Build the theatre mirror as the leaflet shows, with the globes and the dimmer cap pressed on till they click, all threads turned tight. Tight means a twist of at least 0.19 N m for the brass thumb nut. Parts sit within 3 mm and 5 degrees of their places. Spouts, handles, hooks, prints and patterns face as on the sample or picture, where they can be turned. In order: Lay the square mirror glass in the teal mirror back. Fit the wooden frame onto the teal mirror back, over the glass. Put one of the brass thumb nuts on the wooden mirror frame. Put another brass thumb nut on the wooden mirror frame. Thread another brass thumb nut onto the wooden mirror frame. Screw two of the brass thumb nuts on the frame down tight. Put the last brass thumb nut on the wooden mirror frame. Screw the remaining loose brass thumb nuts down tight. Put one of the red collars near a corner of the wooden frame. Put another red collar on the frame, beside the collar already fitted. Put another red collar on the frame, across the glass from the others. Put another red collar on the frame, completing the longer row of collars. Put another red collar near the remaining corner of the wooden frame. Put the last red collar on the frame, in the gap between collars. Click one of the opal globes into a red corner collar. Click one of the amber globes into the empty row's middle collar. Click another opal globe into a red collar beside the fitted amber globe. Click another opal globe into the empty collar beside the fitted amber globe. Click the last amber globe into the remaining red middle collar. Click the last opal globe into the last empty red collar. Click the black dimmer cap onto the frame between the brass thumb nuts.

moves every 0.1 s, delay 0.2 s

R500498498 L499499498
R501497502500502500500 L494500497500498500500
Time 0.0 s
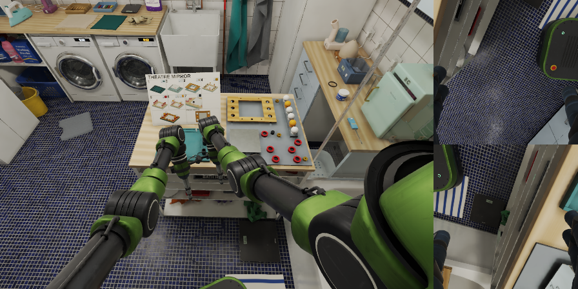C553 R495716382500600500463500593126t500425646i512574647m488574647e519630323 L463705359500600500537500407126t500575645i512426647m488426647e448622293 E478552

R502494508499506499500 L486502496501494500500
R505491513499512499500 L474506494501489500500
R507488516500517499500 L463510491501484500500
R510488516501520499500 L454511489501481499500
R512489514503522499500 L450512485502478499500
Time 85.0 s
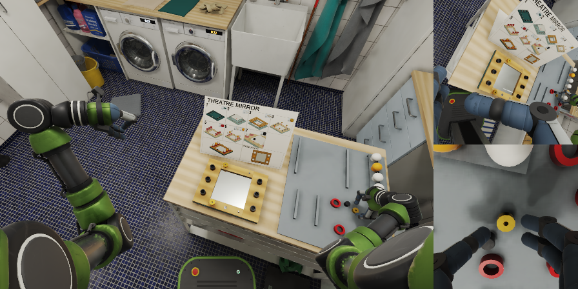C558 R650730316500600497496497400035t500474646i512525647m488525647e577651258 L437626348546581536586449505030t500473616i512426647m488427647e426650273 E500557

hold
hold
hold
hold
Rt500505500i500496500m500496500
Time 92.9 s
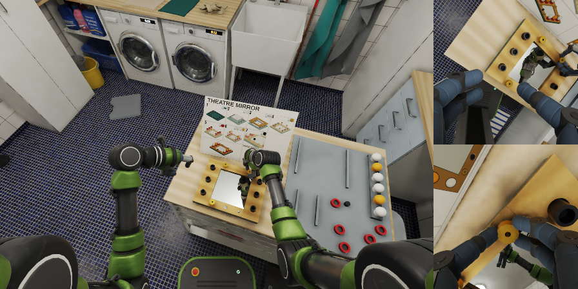C558 R536729360500600500546500411015t500484645i512516646m488516645e551654260 L468675334518596520593477527035t500522645i512470647m488470647e442655236 E500557

L539561482491493508500t500500501i500502500m500502500
L539561482490493508500t500495499i500504499m500504499
L538561482490493507500t500489495i500511497m500511497
L534561484492494506500t500501500i500501500m500501500
L528560487493495504500t500507502
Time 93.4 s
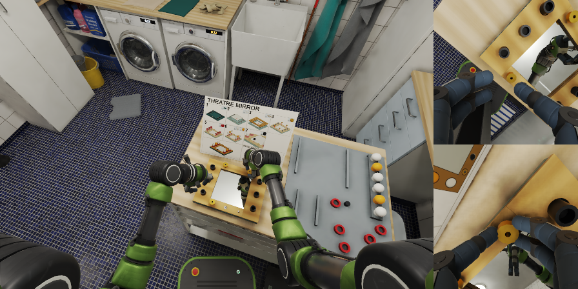C558 R536729360500600500546500411015t500484645i512516646m488516645e551654260 L484700327506600508592492537021t500517645i512479646m488479646e439655235 E500557

L518551491496497503500i500496502m500496502
L510540494
L504524497
hold
hold
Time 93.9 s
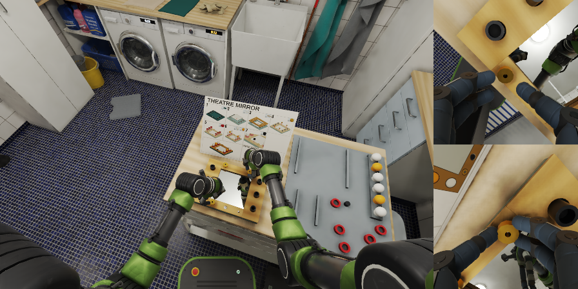C558 R536729360500600500546500411015t500484645i512516646m488516645e551654260 L492721323500600500590500543025t500521646i512480646m488480646e439655238 E500557

L500501499
hold
hold
hold
R500500498500499500500t500506498i500496499 L500505499500499500500
R500500497500495500500t500502500i500498500m500498500 L501511500
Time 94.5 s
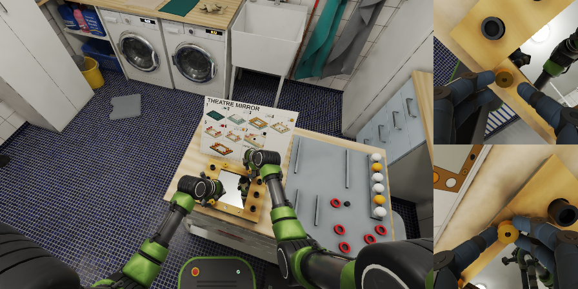C558 R536729360500600500546500411015t500484645i512516646m488516645e551654260 L492723323500600500590500543025t500522646i512480646m488480646e439655238 E500557

R500500497500478500500t500499500i500501500m500501500 L501516500
R500500497500458500500t500498500i500502500m500502500 L501517500
R500500498500443501500i500503500m500503500 L500513499
R499499499500436501500t500500499i500502500m500502500
R499499499500434501500
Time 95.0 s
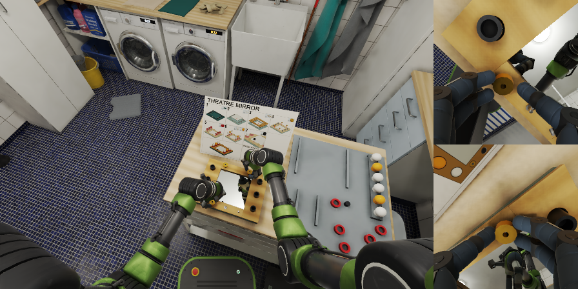C558 R536729359501600499574499432020t500480645i512517646m488517646e551654263 L493728323500600500590500543025t500522646i512480646m488480646e439655239 E500557

R499498498501433501500
R500498499500433502500
R499498499500436502500t500501500
R499498499499453501500 L500500499
R499498498499473501500t500502500
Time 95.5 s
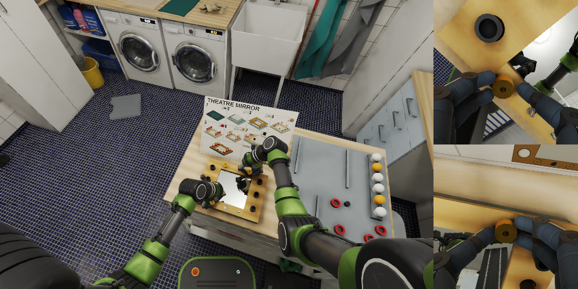C558 R536729359501600501599499516021t500480645i512518646m488518646e552649278 L493729323500600500590500543025t500522646i512480646m488480646e439655239 E500557

hold
R500498499500496500500t500501500
R500499499
Rt500499500
hold
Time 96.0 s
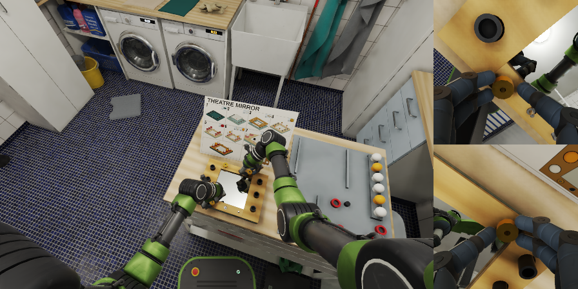C558 R536729358500600500592500539020t500481645i512519646m488518646e552647282 L493729323500600500590500543025t500522646i512480646m488480646e439655239 E500557

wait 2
R505499490 L494499508
R509499484 L488499514
R511500494 L487499504
R508500512 L491500486
R500499526 L501500472
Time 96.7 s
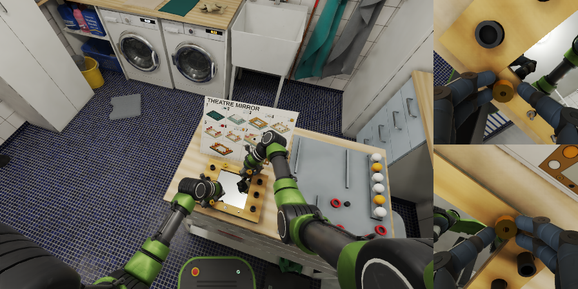C558 R537729356500600500592500539021t500480645i512519646m488518646e553649279 L491729325500600500590500543025t500522646i512480646m488479646e440655240 E500557

R491498530t500500499m500501500 L510500469
R486499523t500505499 L515501477499500500500t500495499
R485499509t500507498 L515501491t500493498
R487499489i500501500 L513499511t500496499
R492499474t500501500 L507499524t500499500
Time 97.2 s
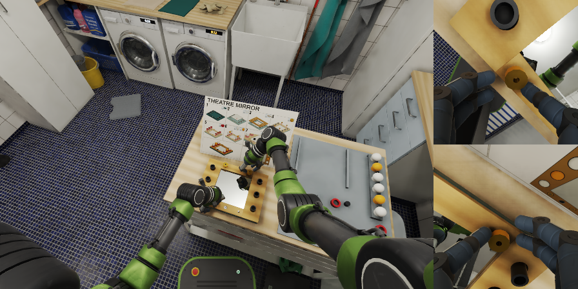C558 R536729364500600500592500539024t500478645i512519646m488519646e552644290 L493729317500600500590500543026t500523646i512480646m488479646e437655235 E500557

R500499466t500499501m500501501 L499499531
R507500464 L491499532t500501500
R513500475m500494499 L486499521i500506499
R515501488i500494499 L484499509
R513501509i500491499m500499500 L487500489i500501500m500509499
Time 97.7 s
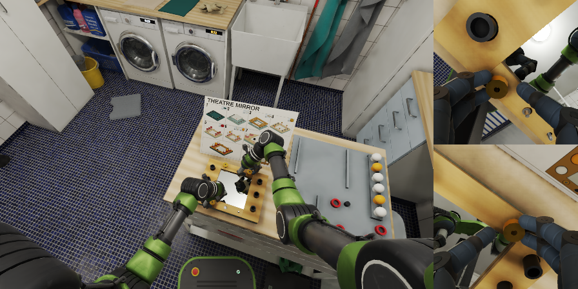C558 R535728356500600501592500539029t500479645i512527647m488522647e552649278 L493729326500600499590500544029t500521645i512478647m488473648e441655243 E500557

R509500525i500494499 L491500474m500507499
R500499533i500498500 L501500466m500502500
R491498531i500501500 L510499468m500499500
R486498523 L515501476
R485499508t500506498 L515500491t500494499
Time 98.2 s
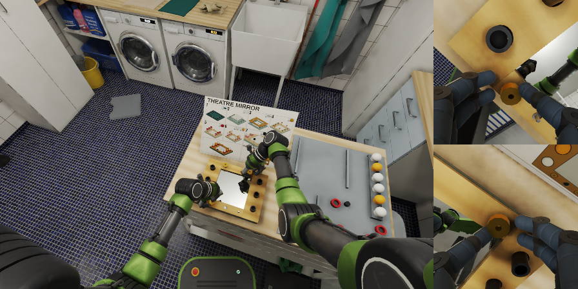C558 R538729360500600499592501539029t500473647i512519646m488520647e553645287 L490728321500600501590499544029t500527646i512480647m488481647e438655236 E500557

R487499488t500503499 L512500511
R492500473t500501500 L507500525t500499500
R500499465t500499500 L499499532
R508500465m500498499 L491499532
R513500476m500494498 L486499521
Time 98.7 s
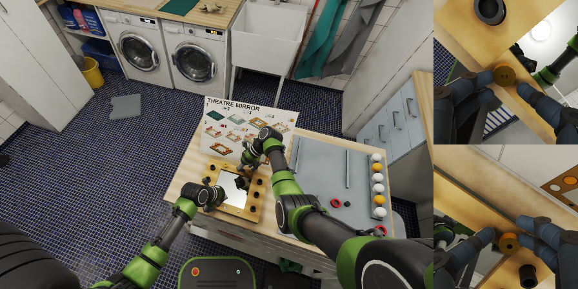C558 R533729360500600500592500539026t500479645i512520646m488524648e551647283 L495729321500600500590500544026t500521645i512476647m488480647e440655240 E500557

R515501489m500497499 L484499509m500506499
R513500509i500491498m500499500 L487500489m500509498
R509500525 L492499474m500507498
R500499532i500499500 L501500466m500502500
R491499531 L510499467m500499500
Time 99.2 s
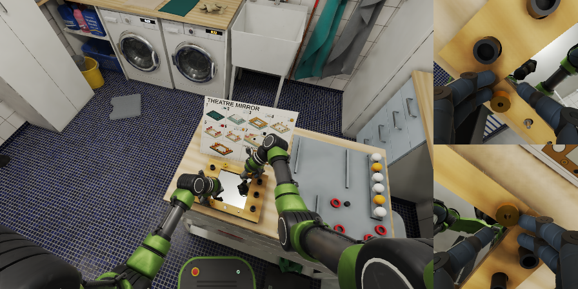C558 R538729355500600500592500539025t500478645i512520646m488520646e553648281 L490729326500600500590500544024t500521645i512480647m488480646e440655239 E500557

R486498522t500505500 L514501476
R485499508t500507499 L515500490t500494499
R487499488 L512499511
R492499473t500501500 L507499525t500499500
R500499465t500499500 L498499532
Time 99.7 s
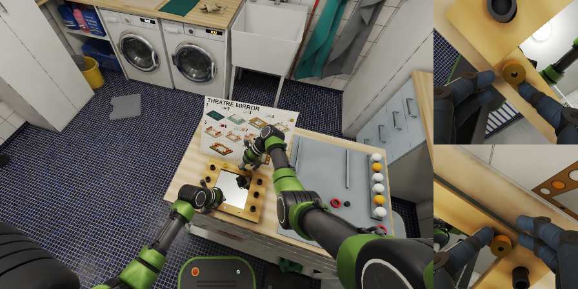C558 R534729364500600500592500539024t500479645i512520646m488520646e551644289 L494729317500600500590500544025t500522646i512480647m488480646e437655236 E500557

R506500467 L492499530t500501500
R507500486 L492499512
R505501504 L496499494m500506499
R502500513i500491498 L498500485m500509499
Ri500492498 Lm500509499
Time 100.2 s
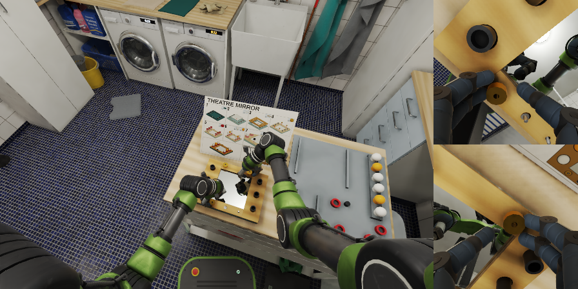C558 R535729355500600501592500539029t500478645i512527648m488521647e552649280 L492729326500600500590500544028t500522646i512479647m488473647e440655242 E500557

R500499505i500493498
Ri500498500
Ri500501501 Lm500503499
Ri500502501 Lm500502499
Lm500499500
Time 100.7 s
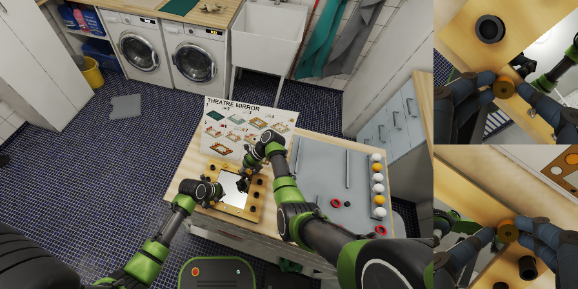C558 R535729359500600500592500539024t500478645i512518646m488520647e552647283 L492729323500600500590500544024t500522646i512480647m488482647e439655239 E500557

Lm500498500
Lm500497500
R500500500
hold
hold
R500499499
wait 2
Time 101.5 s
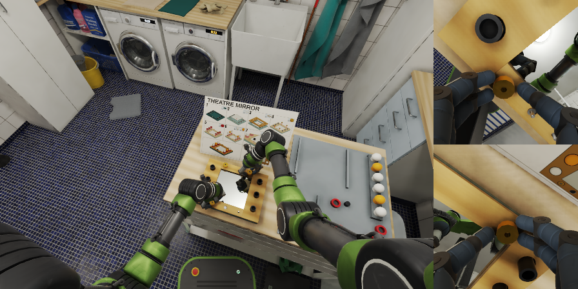C558 R535729359500600500592500539025t500478645i512520647m488520647e552647283 L492729323500600500590500544025t500522646i512480647m488480646e439655239 E500557

hold
R505499489 L494500508
R510499483 L489500514
R512500493 L488500504
R508500512 L492500485
R500499527 L502499472
R491499530 L510500469
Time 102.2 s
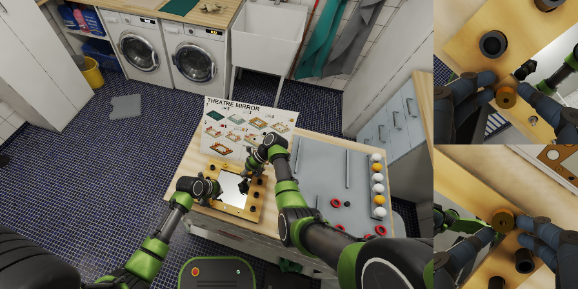C558 R538729357500600500592500539025t500478645i512520647m488520647e553648281 L489729324500600500590500544025t500522646i512480647m488479646e439655239 E500557

R486498522t500505499 L514501477t500495499
R485499508t500507499 L515500491t500493499
R487499488 L513499511t500496499
R492500473t500501500 L508499525t500499500
R500500465 L499499532t500501500
